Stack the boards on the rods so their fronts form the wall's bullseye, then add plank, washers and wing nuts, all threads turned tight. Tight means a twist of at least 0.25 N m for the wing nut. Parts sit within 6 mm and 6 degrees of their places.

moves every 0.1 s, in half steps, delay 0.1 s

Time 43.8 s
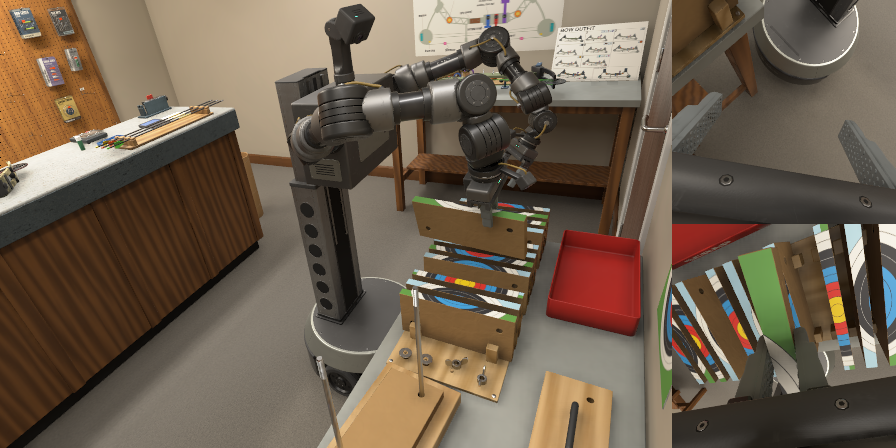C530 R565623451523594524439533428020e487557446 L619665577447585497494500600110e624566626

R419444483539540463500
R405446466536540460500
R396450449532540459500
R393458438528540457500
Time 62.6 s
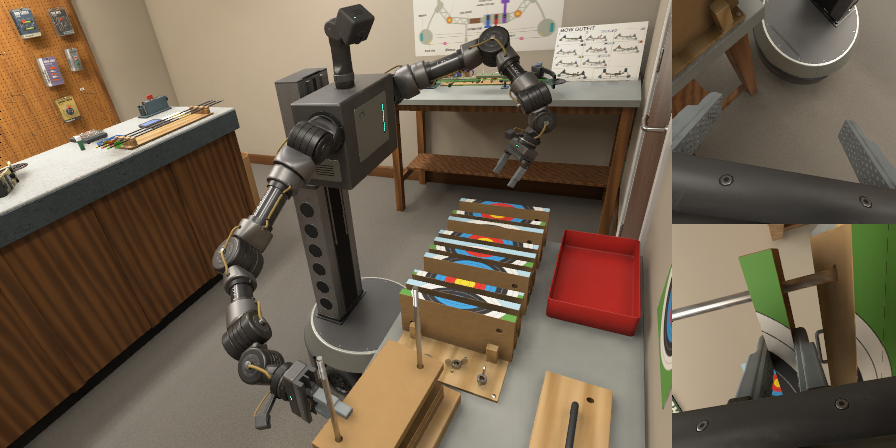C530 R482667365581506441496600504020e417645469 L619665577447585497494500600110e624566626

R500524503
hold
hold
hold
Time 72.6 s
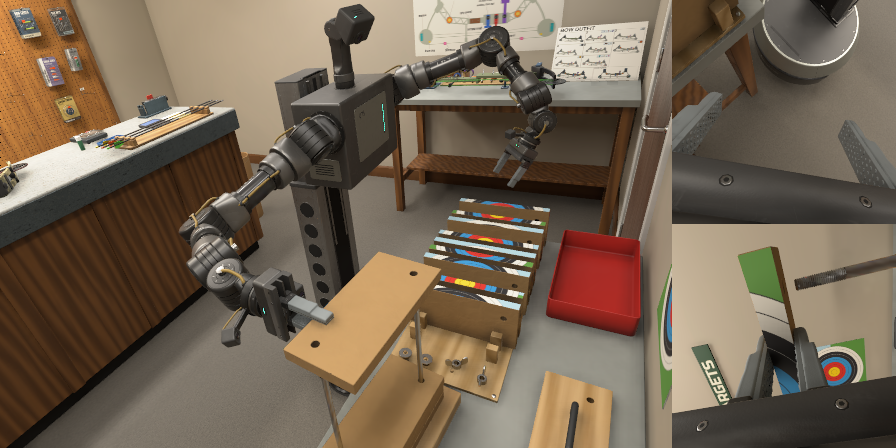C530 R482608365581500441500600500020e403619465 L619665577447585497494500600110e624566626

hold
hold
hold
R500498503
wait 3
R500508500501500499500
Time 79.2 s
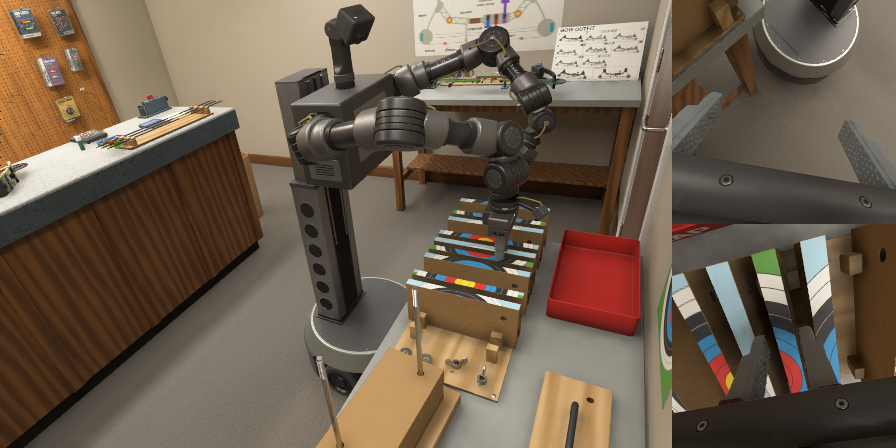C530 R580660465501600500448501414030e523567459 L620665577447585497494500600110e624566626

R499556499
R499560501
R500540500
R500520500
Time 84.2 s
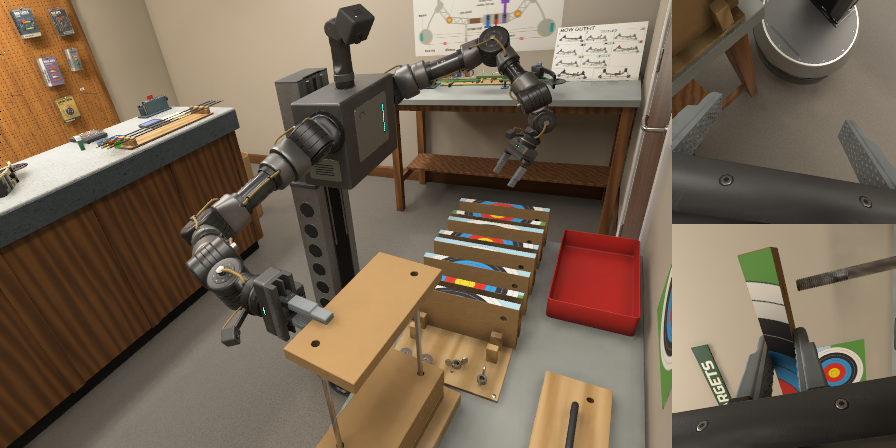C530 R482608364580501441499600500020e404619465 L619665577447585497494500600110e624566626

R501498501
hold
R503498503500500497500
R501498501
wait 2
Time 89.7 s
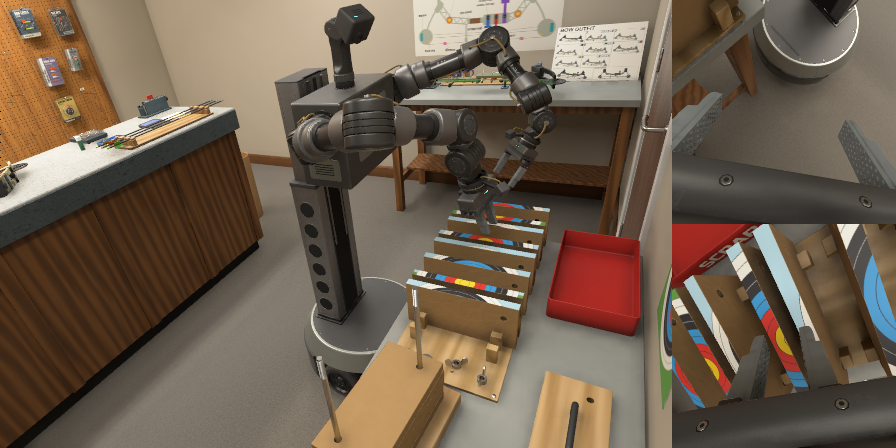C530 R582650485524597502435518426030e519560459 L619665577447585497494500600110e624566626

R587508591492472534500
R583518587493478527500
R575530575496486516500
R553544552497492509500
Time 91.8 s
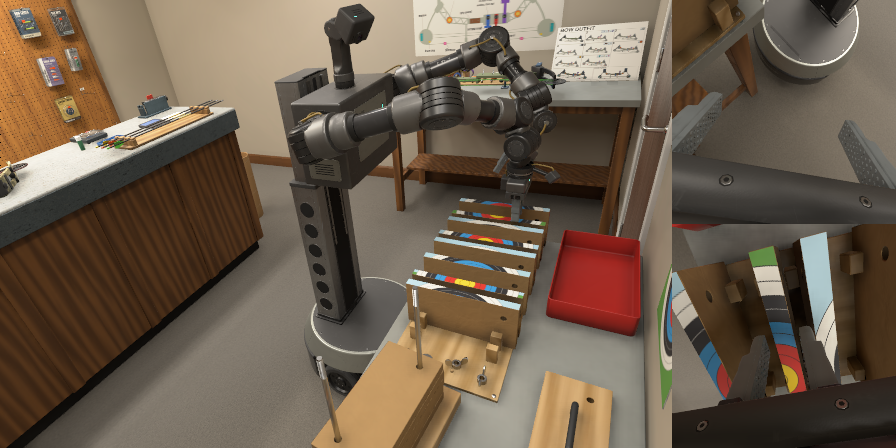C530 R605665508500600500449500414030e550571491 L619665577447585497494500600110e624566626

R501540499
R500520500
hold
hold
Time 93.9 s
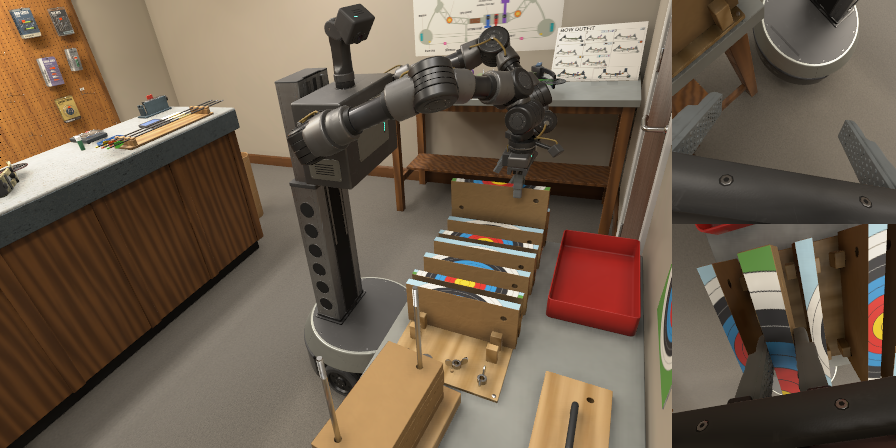C530 R605637508502600502448502415020e542552489 L620665577447585497494500600110e624566626

R427428443538524475500e362484338
R410446429539526474500e342510335
R401458423534520477500
R400464425529512478500
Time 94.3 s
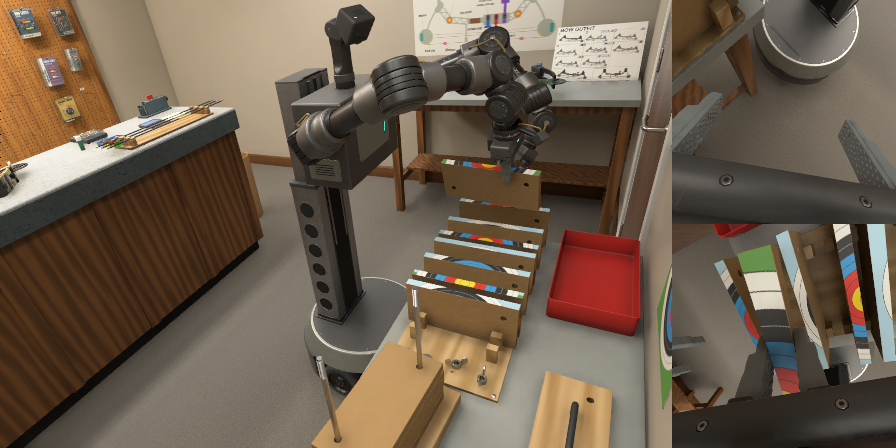C530 R590623496521595524439531427020e512552459 L619665577447585497494500600110e624566626

R403466425525506480500
R403468422524502481500
R401468418522500480500
R401468418522500480500e350548462
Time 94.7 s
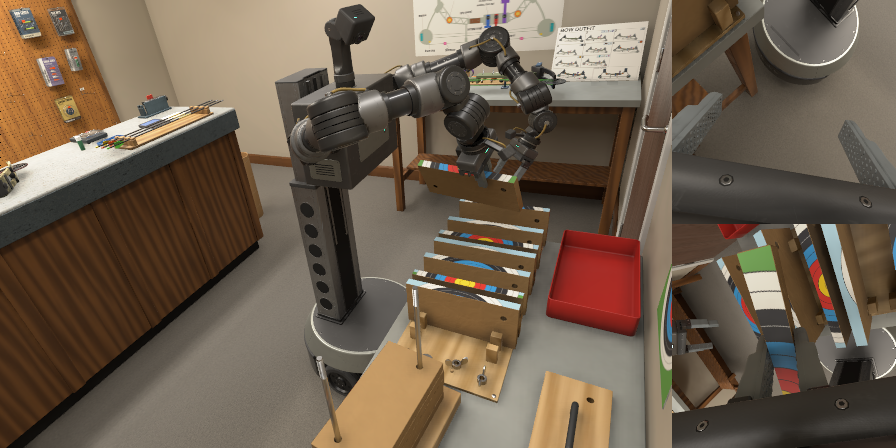C530 R571616481535586538442551436020e480561443 L620665577447585497494500600110e624566626

R400470416524500481500e353548476
R400472416524502481500
R406476414522504480500
R410478406524508478500
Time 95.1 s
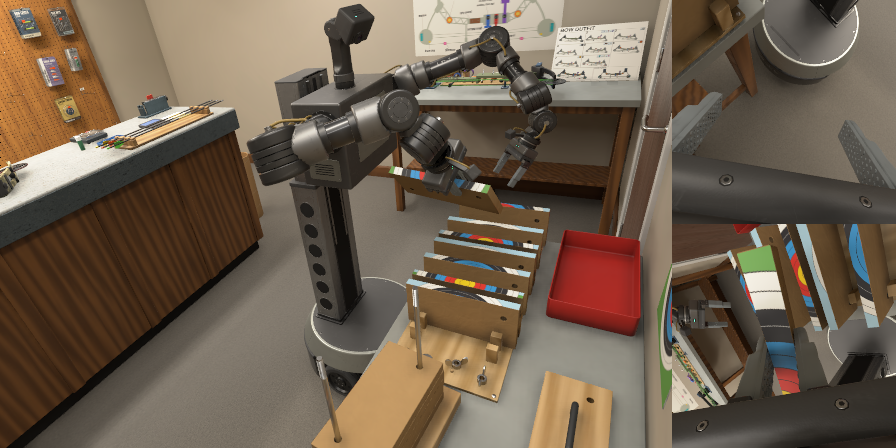C530 R551610465546573550450568446020e453571440 L619665577447585497494500600110e624566626

R412482401524512478500
R415484398522518480500
R419486394521524479500
R424488392521530476500
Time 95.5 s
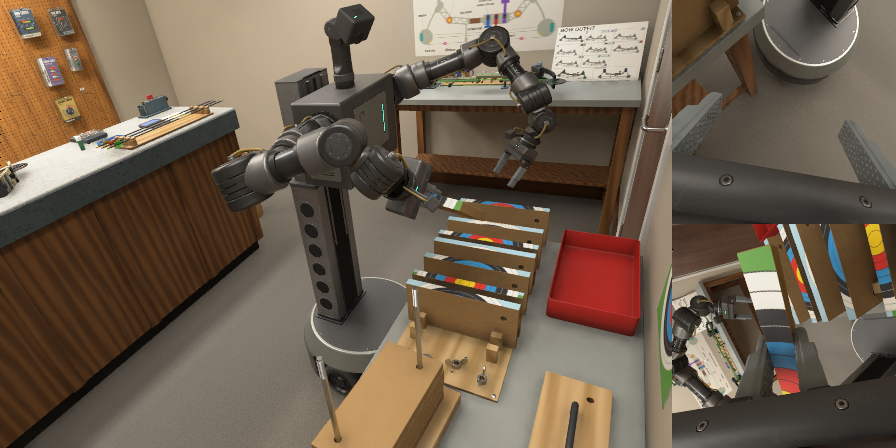C530 R533606445561557555457582462020e436582442 L619665577447585497494500600110e624566626

R428492388519536474500
R428494382517542474500
R428494379515548473500
R425494376514554472500e437564533
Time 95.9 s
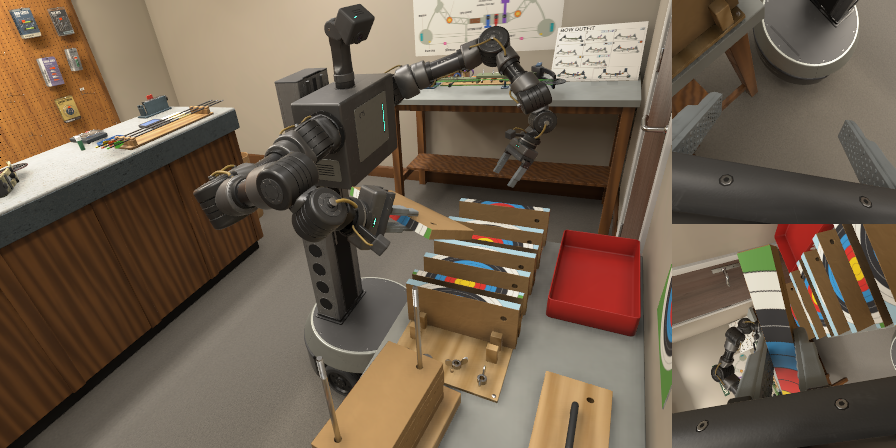C530 R520605425580540545465591480020e426590446 L619665577447585497494500600110e624566626

R425494376510556470500
R426492378505558469500
R425494377504560470500
R425494379501562470500
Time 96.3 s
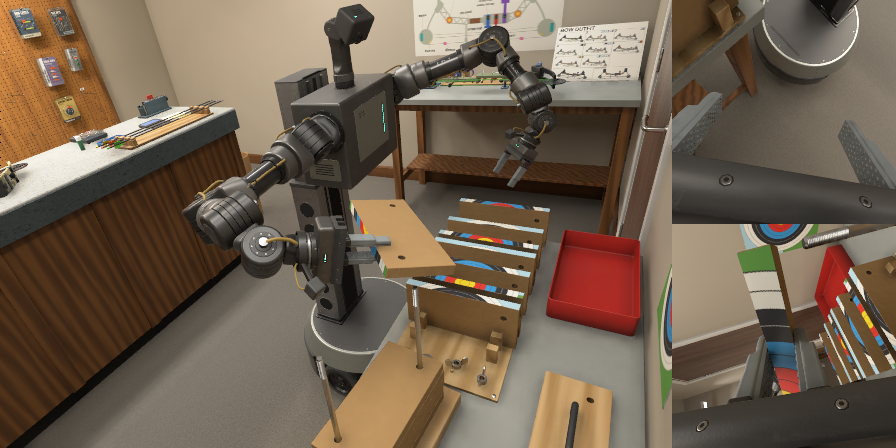C530 R504603398598518509483598498020e412605454 L619665577447585497494500600110e624566626

R428496385500564475500e474574533
R431502391497566480500e482574533
R437506402496562487500e489562528
R442516416498558493500e493554524
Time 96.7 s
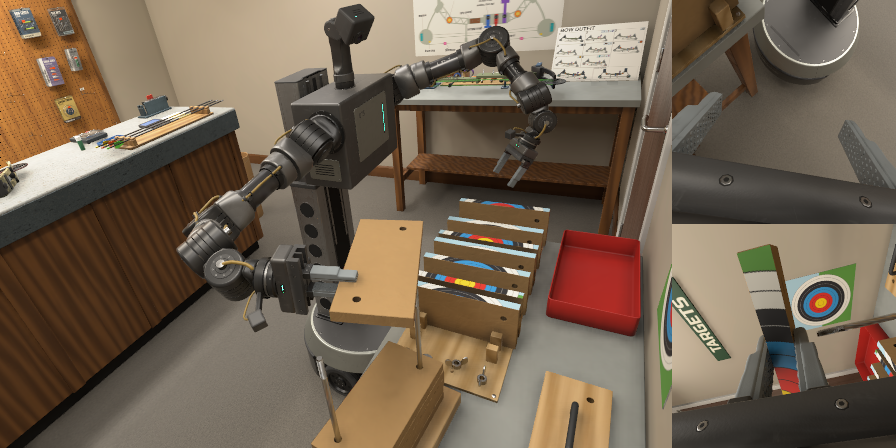C530 R489603375594502466498600500020e408619461 L619665577447585497494500600110e624566626

R458524443500546497500
R473528465501532499500
R488520483500516500500
hold
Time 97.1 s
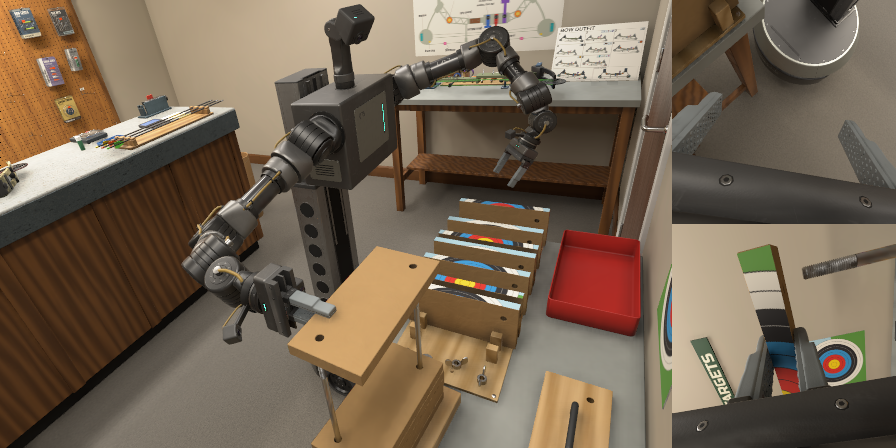C530 R482608365581501442500600501020e408625464 L619665577447585497494500600110e624566626

R500500500
hold
hold
R500498500500500497500
R500500500
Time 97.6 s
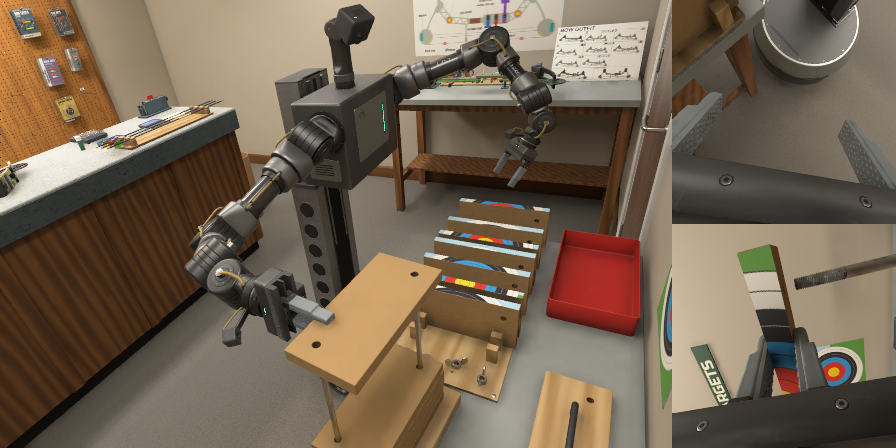C530 R482608365581501441499600500020e408625464 L619665577447585497494500600110e624566626

R499508501
R500516503
R500522503
R500526500
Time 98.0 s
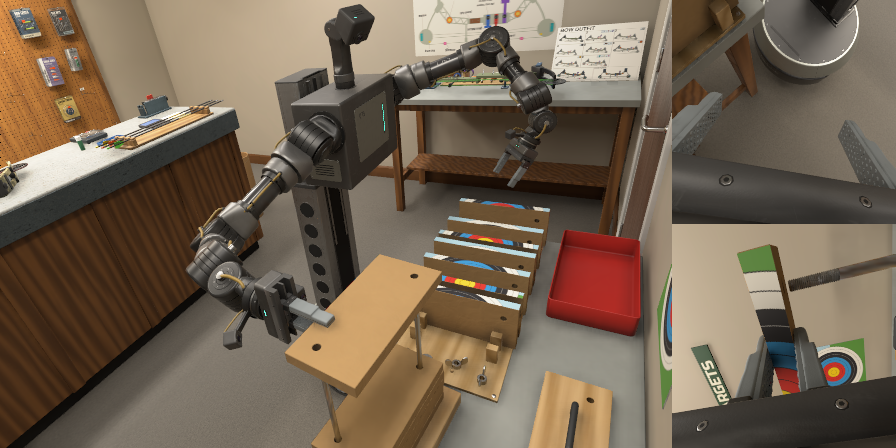C530 R482611365581500441500600500020e408627465 L619665577447585497494500600110e624566626

R500542500
R500560500
R499582501e509538514
R500598500e514546517
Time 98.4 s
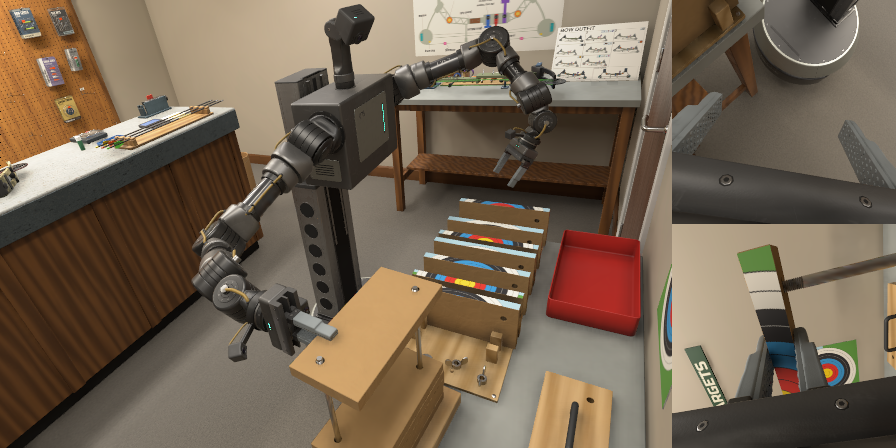C530 R482621365581500441500600500020e408632467 L619665577447585497494500600110e624566626

R501612501e517546514
R501610501501500501500e517538511
R500604503506500506500e514526505
R499590501507500510500e510516501
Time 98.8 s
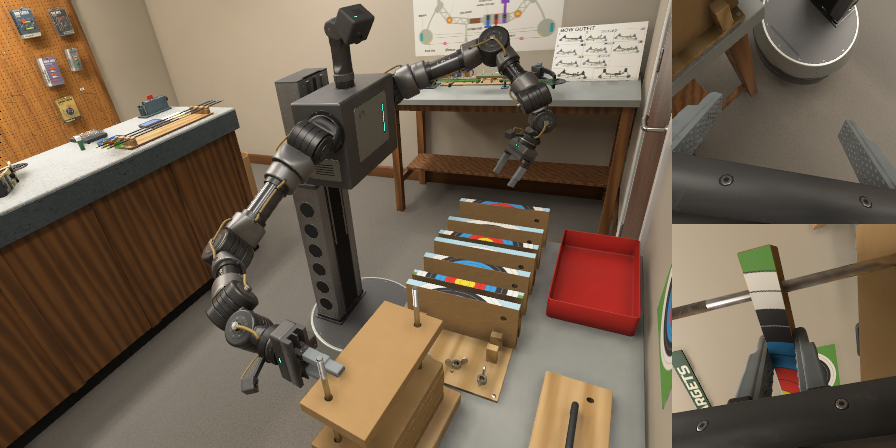C530 R482642365581501441499600501020e412639469 L619665577447585497494500600110e624566626

R500566500
R500546500503500506510
R501522501
hold
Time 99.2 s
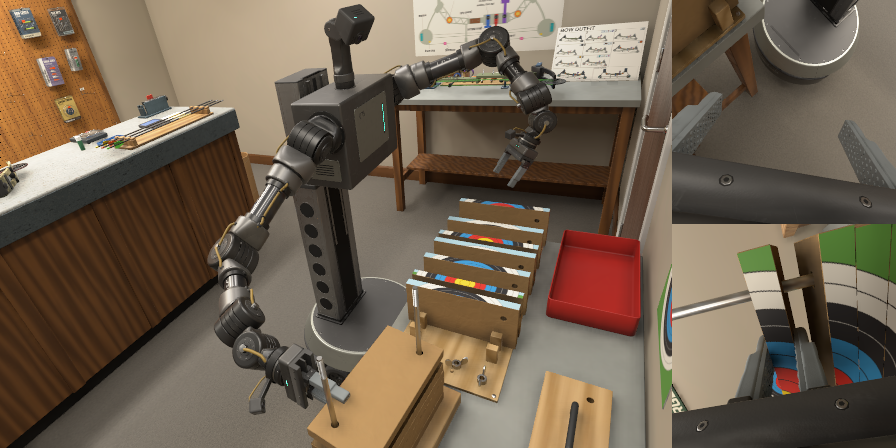C530 R482655365580506441495600504020e413641469 L619665577447585497494500600110e624566626

hold
hold
R500498500
hold
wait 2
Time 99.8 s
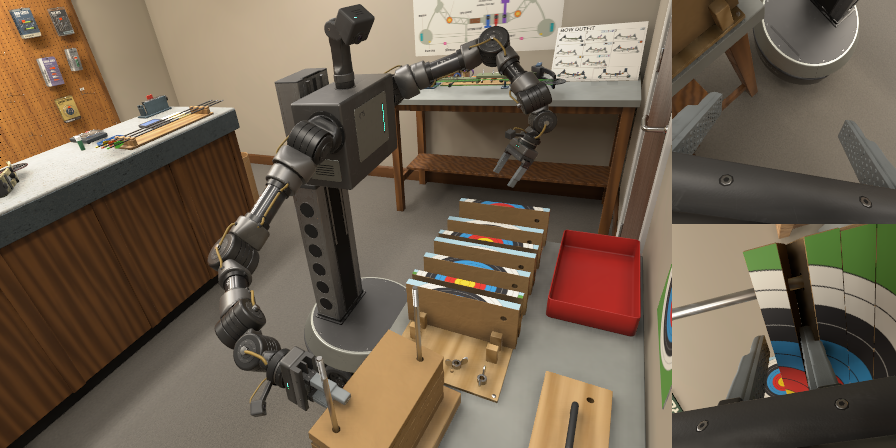C530 R482656365580507441494600504030e413641469 L619665577447585497494500600110e624566626

hold
R500498503
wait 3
R472496520
R448488539
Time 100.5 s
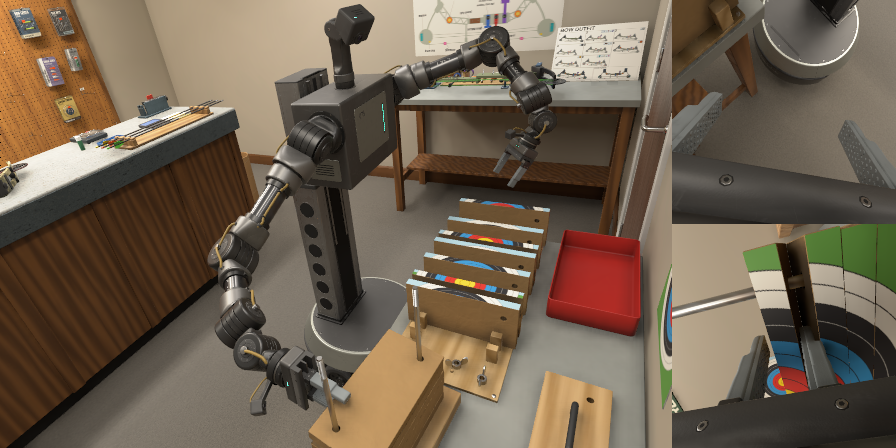C530 R482655365581507441494600504030e411641470 L619665577447585497494500600110e624566626

R450462549
R478434548500498500500
R528428552497488511500
R569442559495478526500e477450489
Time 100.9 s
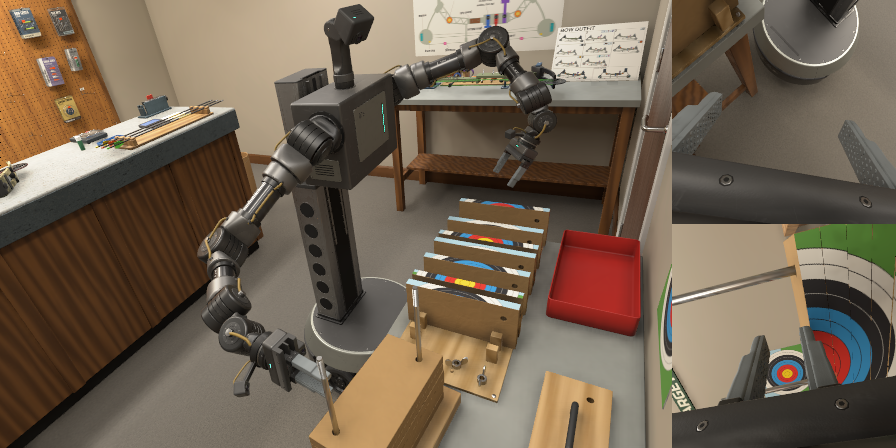C530 R474647375581508442494600504030e402638478 L619665577447585497494500600110e624566626

R594464564492468540500e488432466
R596490568491462547500e499424455
R596504571489460548500
R593510568489460548500
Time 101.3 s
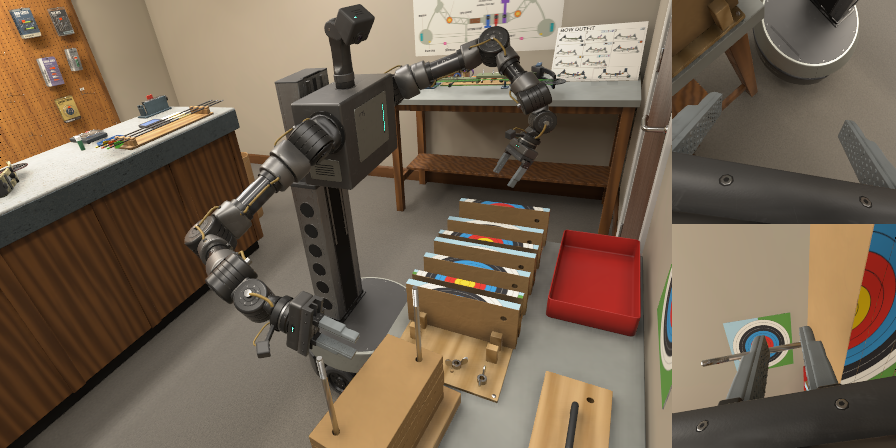C530 R492641387587528459467594494030e401623470 L619665577447585497494500600110e624566626

R596514568491458550500
R596516568491458550500e557412424
R590516568491460550500e571422427
R590516568489460551500
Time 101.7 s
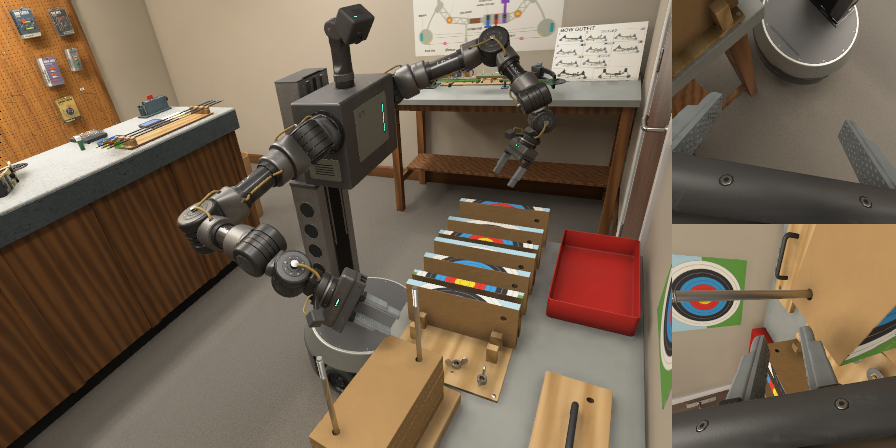C530 R511644401581555481442577475030e411606456 L619665577447585497494500600110e624566626

R587514565489460551500
R589514567491460550500
R587512565491460550500
R587512565491460550500
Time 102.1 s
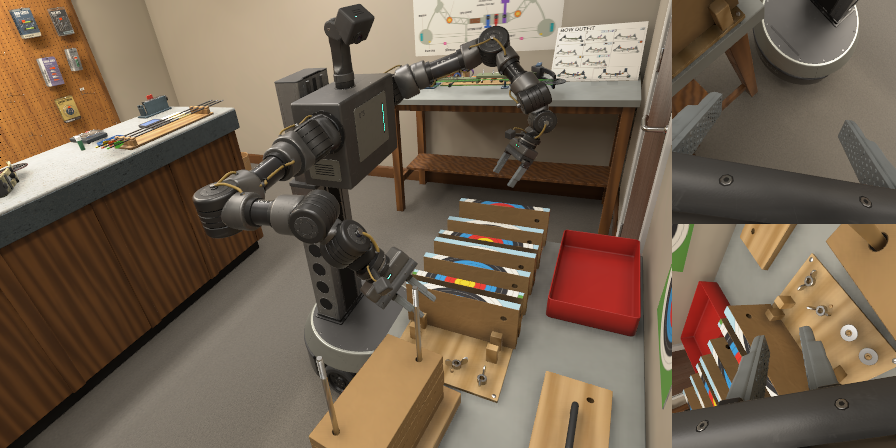C530 R529647414561579496429551452030e435587442 L619665577447585497494500600110e624566626

R583510561489460548500
R583510561489460548500
R581508563491460550500
R584510563491462550500
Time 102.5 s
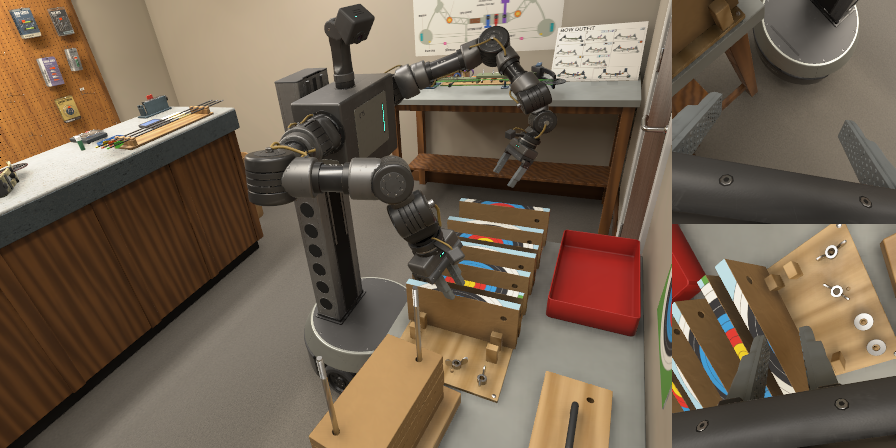C530 R544649425534594502432526432030e461575438 L619665577447585497494500600110e624566626

R584520560491464544500
R576532554492472534500
R554542539495482520500
R530546521497492509500
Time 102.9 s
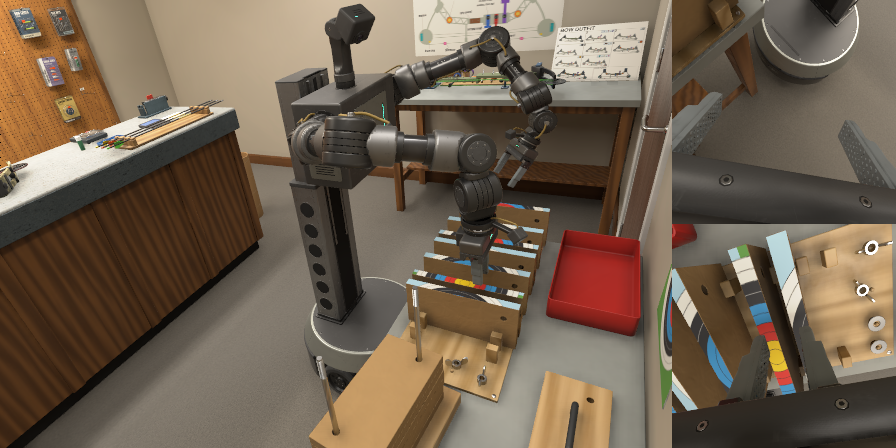C530 R562654438502600501447502415030e504568447 L620665577447585497494500600110e624566626

R509532506
hold
R501500501
hold
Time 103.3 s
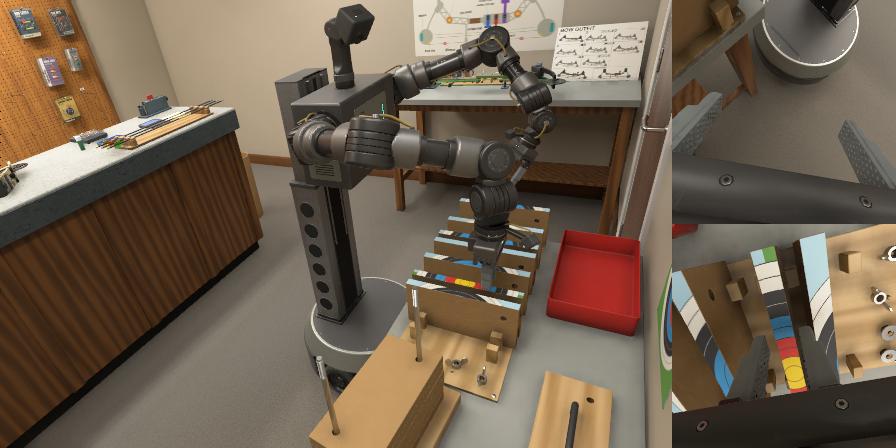C530 R564660440500600500449500414030e507570448 L619665577447585497494500600110e624566626

hold
hold
hold
R499500499
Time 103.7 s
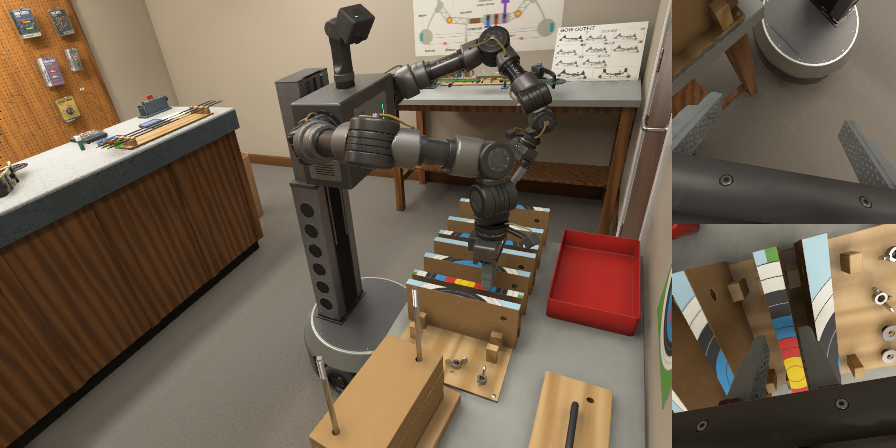C530 R565660440500600500449500414030e507570448 L619665577447585497494500600110e624566626

hold
hold
hold
R500530500
R500556500
